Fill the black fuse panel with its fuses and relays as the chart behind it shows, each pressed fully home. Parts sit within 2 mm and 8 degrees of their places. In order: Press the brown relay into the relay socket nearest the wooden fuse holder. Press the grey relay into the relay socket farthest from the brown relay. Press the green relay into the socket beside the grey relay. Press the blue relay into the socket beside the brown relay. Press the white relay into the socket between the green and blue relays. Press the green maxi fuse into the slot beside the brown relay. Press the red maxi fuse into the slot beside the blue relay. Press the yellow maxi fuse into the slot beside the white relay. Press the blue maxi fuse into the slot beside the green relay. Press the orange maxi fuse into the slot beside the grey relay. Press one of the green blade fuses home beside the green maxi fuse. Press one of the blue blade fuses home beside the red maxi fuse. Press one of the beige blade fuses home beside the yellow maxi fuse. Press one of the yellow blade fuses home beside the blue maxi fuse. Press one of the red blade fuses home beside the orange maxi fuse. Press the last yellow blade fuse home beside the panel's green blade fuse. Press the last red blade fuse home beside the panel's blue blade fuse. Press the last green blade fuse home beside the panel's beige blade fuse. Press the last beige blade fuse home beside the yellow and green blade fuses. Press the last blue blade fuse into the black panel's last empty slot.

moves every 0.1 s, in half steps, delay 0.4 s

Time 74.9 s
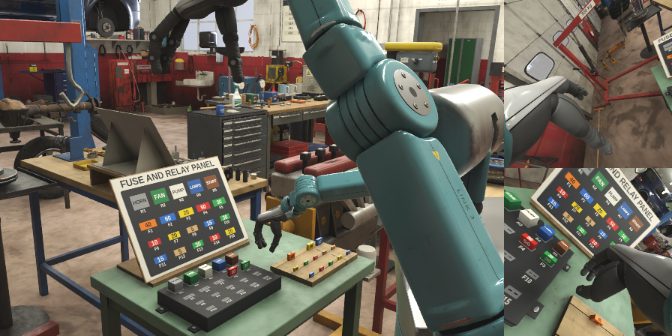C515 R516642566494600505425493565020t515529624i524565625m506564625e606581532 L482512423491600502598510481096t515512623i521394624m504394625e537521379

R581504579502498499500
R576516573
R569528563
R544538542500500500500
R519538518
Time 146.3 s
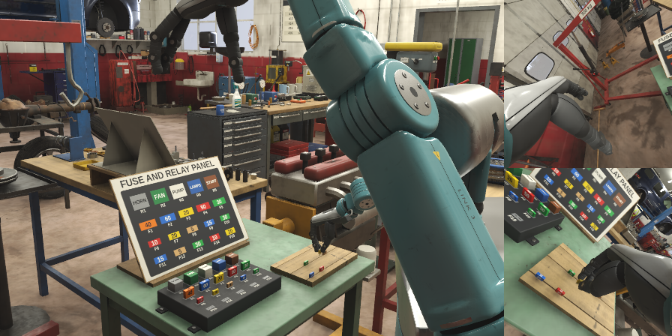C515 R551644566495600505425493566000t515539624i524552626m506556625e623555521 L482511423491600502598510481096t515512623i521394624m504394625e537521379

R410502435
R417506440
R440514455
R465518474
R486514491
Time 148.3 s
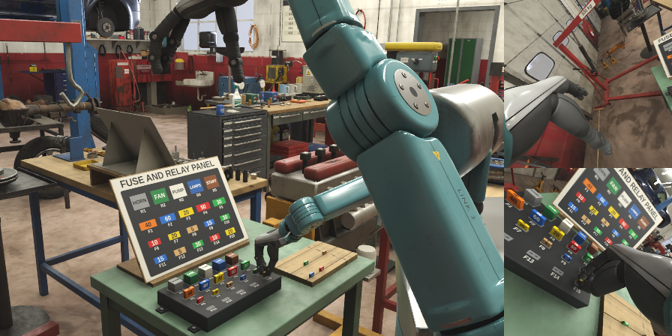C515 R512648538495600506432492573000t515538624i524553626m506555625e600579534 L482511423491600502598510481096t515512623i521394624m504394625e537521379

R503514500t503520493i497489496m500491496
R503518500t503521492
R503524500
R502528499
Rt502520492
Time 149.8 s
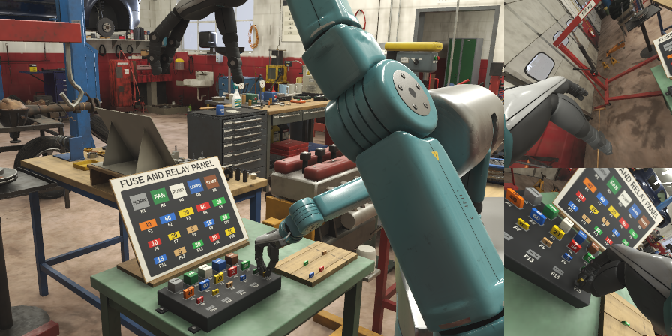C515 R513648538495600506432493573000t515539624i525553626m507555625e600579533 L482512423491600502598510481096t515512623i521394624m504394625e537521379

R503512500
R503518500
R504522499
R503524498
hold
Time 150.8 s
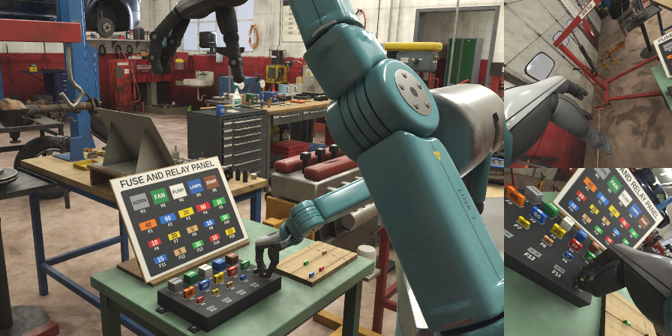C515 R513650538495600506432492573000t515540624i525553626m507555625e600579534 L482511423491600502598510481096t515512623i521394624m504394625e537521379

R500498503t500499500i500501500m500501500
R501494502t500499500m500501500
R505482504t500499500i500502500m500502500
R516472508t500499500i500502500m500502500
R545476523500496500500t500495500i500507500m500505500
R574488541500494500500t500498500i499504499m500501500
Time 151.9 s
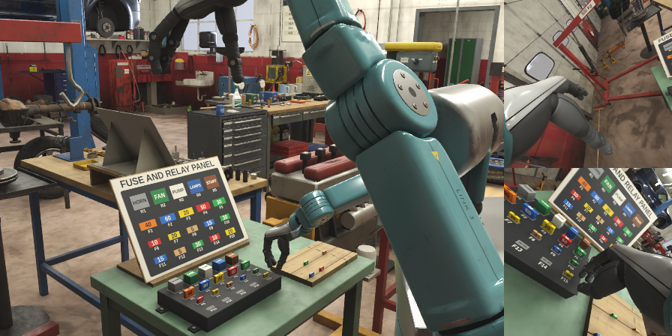C515 R524645545495600506430493571010t515534624i524559626m507560625e613568529 L482512423491600502598510481096t515512623i521394624m504394625e537521379

R580526545500494500500
R550534529
R523536513
R504526502
R500510500
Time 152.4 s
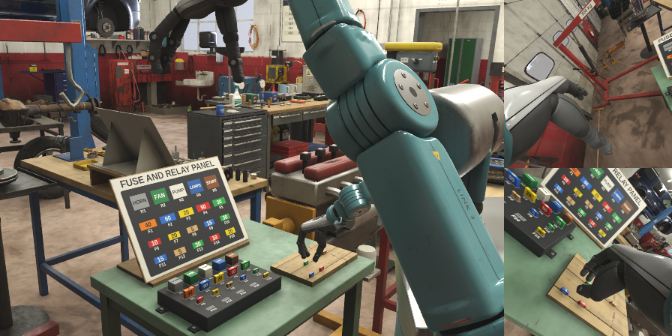C515 R549646558495600505425493566017t515531624i524563625m506563625e626557520 L482512423491600502598510481096t515512623i521394624m504394625e537521379

hold
R500500500500498500500
R500500500
hold
R500500500
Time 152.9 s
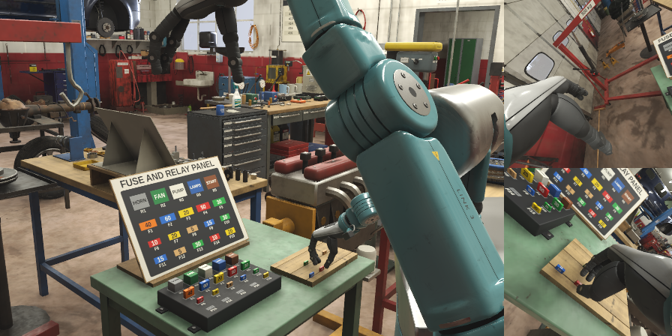C515 R554652561495600505425493565017t515531624i524563625m506563625e626561521 L482512423491600502598510481096t515512623i521394624m504394625e537521379

R500506500500502500500
R501512502t500503500i500497500m500497500
R500514503500502500500t500506500i500495500m500495500
R498512501i500495500m500495500
R500508500t500505500i500494500m500495500
Rt500505500i500494500m500495500
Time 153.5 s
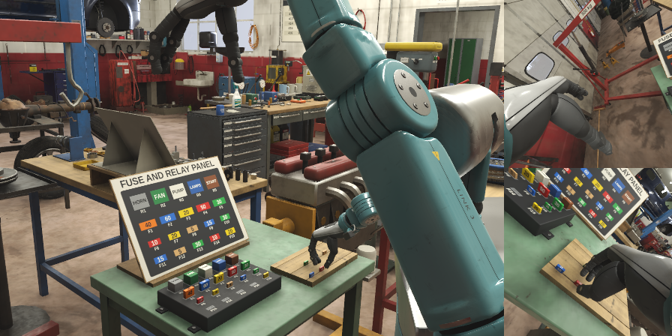C515 R554653561495600505424493565017t515531624i524563625m506563625e626561521 L482512423491600502598510481096t515512623i521394624m504394625e537521379

Rt500504500i500494500m500495500
Rt501500500i500497500m500497500
Rt501506498i499497499m500498499
R500498500t501512496i498496498m500497498
R500484500t501516494i498494497m499495496
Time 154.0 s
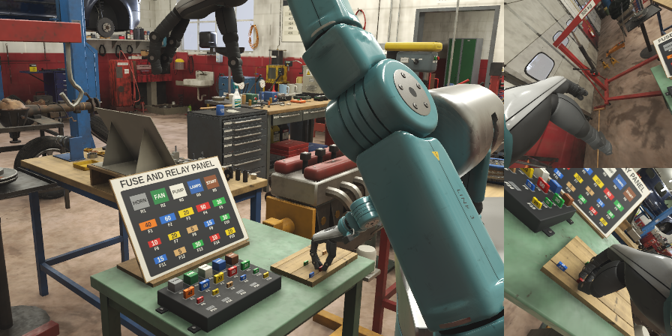C515 R554655561495600505425493566003t515537625i524556626m506556625e626563521 L482512423491600502598510481096t515512623i521394624m504394625e537521379

R496466498t502514495
R483448488t502514495i499493497m499493497
R465440477
R441456462
R424478450
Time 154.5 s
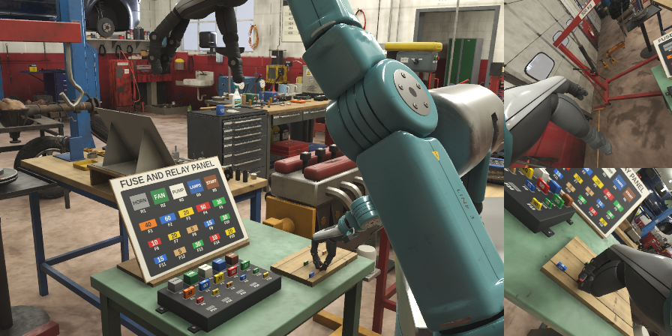C515 R554654561495600505425493566001t515539624i524554626m506555625e626562521 L482512423491600502598510481096t515512623i521394624m504394625e537521379

R415494444
R413500443
R413500443
R413500443
R415500444
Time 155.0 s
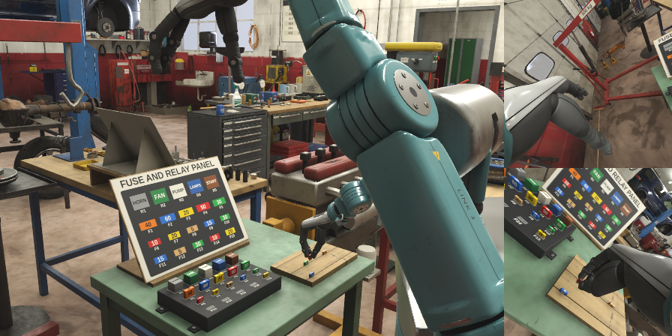C515 R543643554495600505425493566000t515539624i524554625m506555625e623557521 L482512423491600502598510481096t515512623i521394624m504394625e537521379

R415502444
R417504448
R425508452
R450516468
R477524483
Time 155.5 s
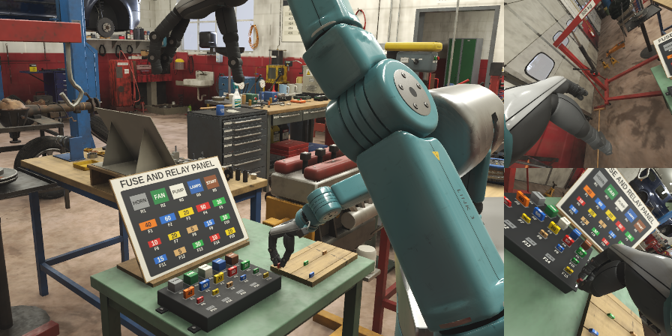C515 R520643539495600505425493566000t515539624i525554625m506555625e609570531 L482512423490600502598510481096t515512623i521394624m504394625e537521379

R494518495
R499508498
hold
hold
R500502500500506500500
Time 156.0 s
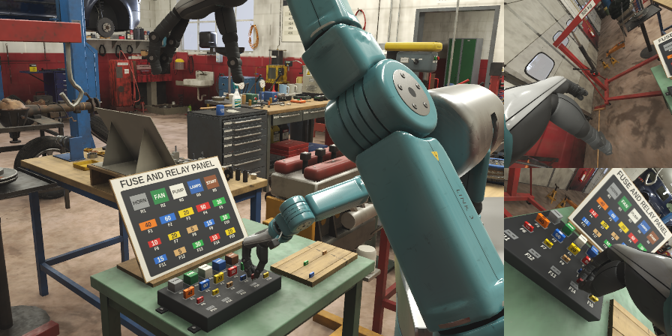C515 R504646529495600505425493566000t515539624i525554625m506555625e593584534 L482512423491600502598510481096t515512623i521394624m504394625e537521379

R501504502500512500500
R501510502500510500500
R500514500
hold
R503510500
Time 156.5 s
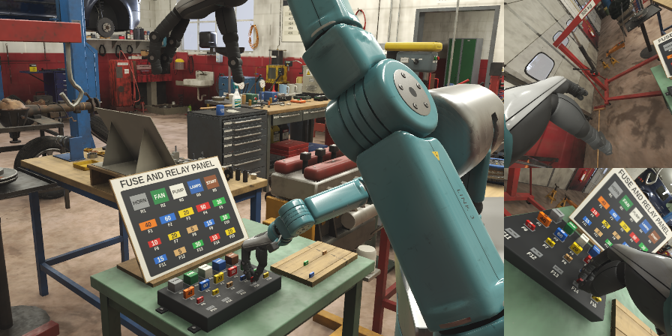C515 R504647529495600505427493568000t515539624i525554625m506555625e592585534 L482512423491600502598510481096t515512623i521394624m504394625e537521379

hold
hold
R502508499t502516494i497492497m500491495
Rt502520492i497490496m500489494
R502514499
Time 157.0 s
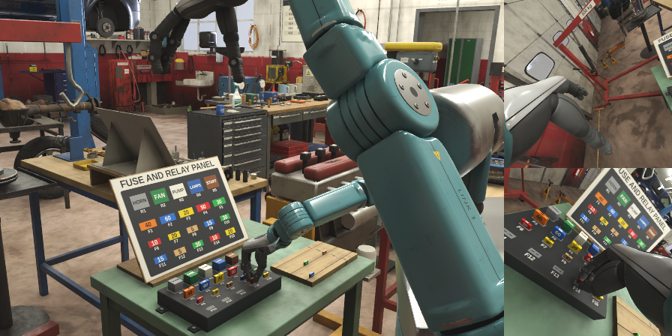C515 R504648529494600505429492570000t515539624i524554625m506555625e592585534 L482511423491600502598510481096t515512623i521394624m504394625e537521379

R502518499t503521492
R504522499m498490495
R504526499
hold
hold
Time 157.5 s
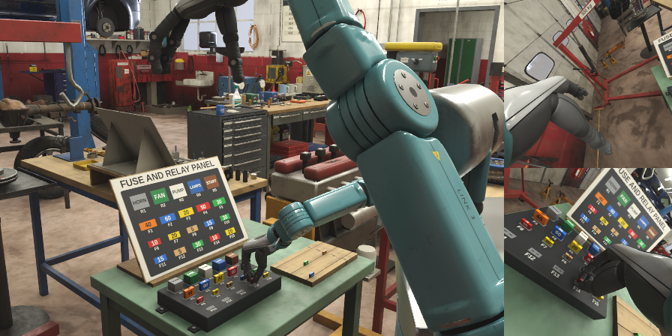C515 R504648529494600506429492570000t515539624i524553625m508554625e592585534 L482511423491600502598510481096t515512623i521394624m504394625e537521379

R502518499
hold
R500516500t502516494i498492497m499492497
R501510502t501505498i499497499m500497499
R500502503t500499500i500501500m500501500
R500500503t500499500i500501500
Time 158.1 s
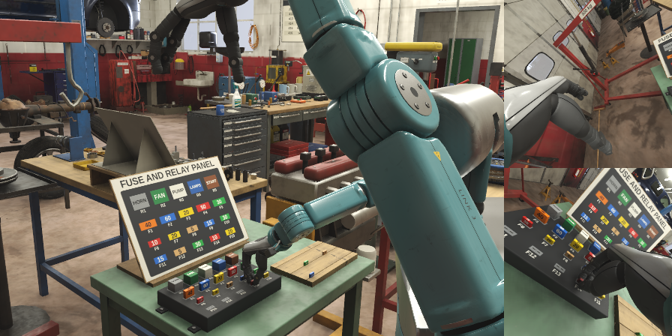C515 R504650529494600506429492570000t514540624i524554625m507555625e592586534 L482511423491600502598510481096t515512623i521394624m504394625e537521379

R501494502t500499500i500502500m500502500
R504482505t500498500i500503500m500503500
R510472513t500495500i500506500m500505500
R534476537500498500500
R558488559500496500500t500498500i500502500m500501500
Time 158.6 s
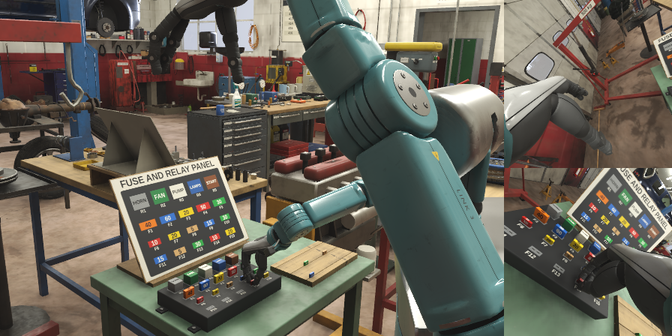C515 R504649529495600505429493570003t515537624i524555626m507556625e592586534 L482512423491600502598510481096t515512623i521394624m504394625e537521379

R572496574t500497500i500503500m500503500
R575498578500496500500e570444479
R576500580m500502500e565452476
R575500578500496500500t501499500
R575500578500496500500
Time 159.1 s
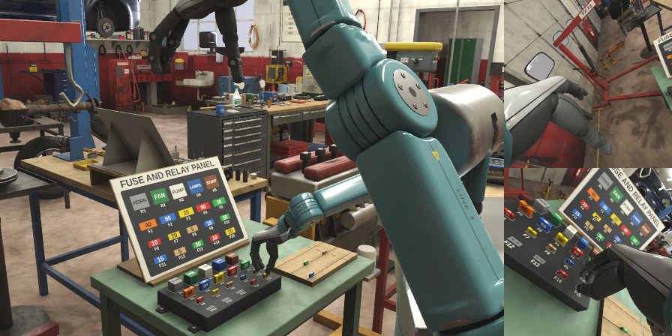C515 R515645540495600505428493569013t515533624i524561625m507561625e604574533 L482511423491600502598510481096t515512623i521394624m504394625e537521379

R575502578500496500500
R570514575500496500500
R560526565
R537534542500498500500
R516536518
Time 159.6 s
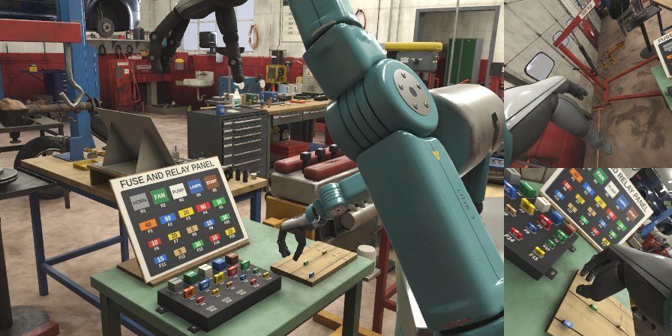C515 R535645561495600505425493566017t515531624i524563625m507563625e617562526 L482512423491600502598510481096t515512623i521394624m504394625e537521379

R505526504
hold
hold
R499500498
hold
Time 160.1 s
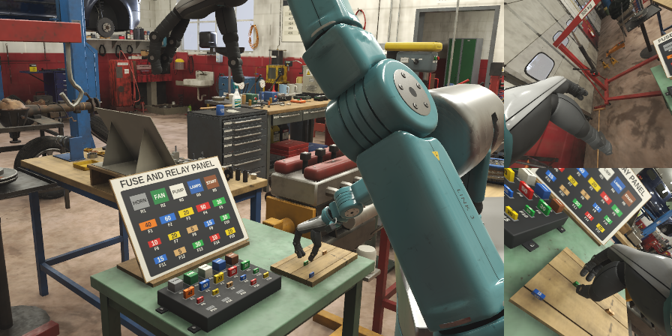C515 R544652570494600505424493565017t515531624i524563625m507563625e616562526 L482512423491600502598510481096t515512623i521394624m504394625e537521379

hold
R498506501500502500500
R498512501t500503500i500497500m500497500
R498514501500502500500t500505500i500495500m500495500
R500512500t500505500i500495500m500495500
Rt500505500i500494500m500495500
R500502500t500505500i500494500m500495500
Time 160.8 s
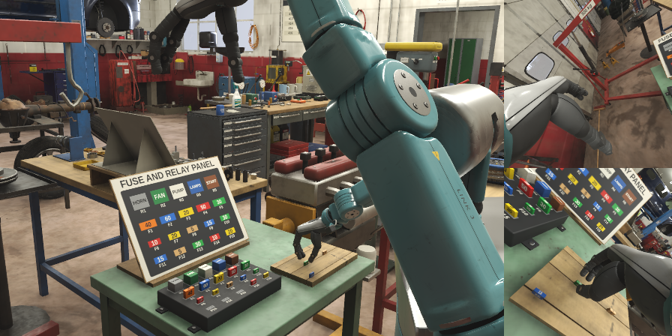C515 R543653570495600505424493565017t515531624i524563625m507563625e616563527 L482512423491600502598510481096t515512623i521394624m504394625e537521379

Rt500505500i500494500m500495500
Rt499500500i500495500m500494500
Rt500505498i499497499m500498499
R500500500t501511495i498496497m499497497
R500486500t502516494i498495497m499496496
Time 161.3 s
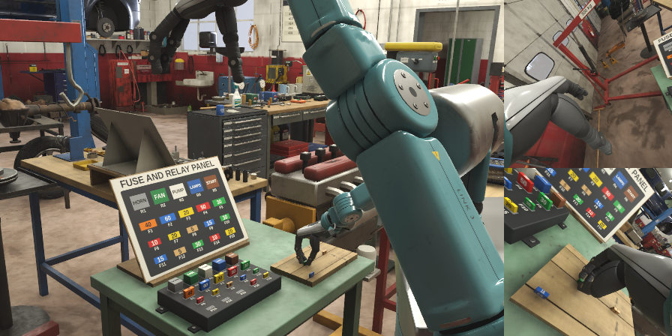C515 R543655570495600505425493566004t515537625i524556626m507556626e616565527 L482512423491600502598510481096t515512623i521394624m504394625e537521379

R498466497
R485446484t501513496
R470438468i498493497
R453450448t501512496
R439472433
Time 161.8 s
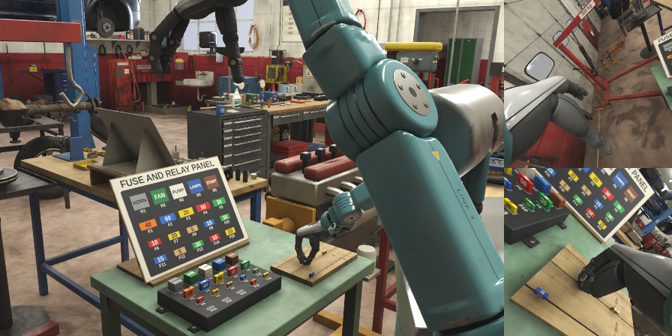C515 R543654570495600505425493566001t515539624i524554625m506554625e616564527 L482512423491600502598510481096t515512623i521394624m504394625e537521379

R431488427
R427496425
R427498425
R430500425
R430500425
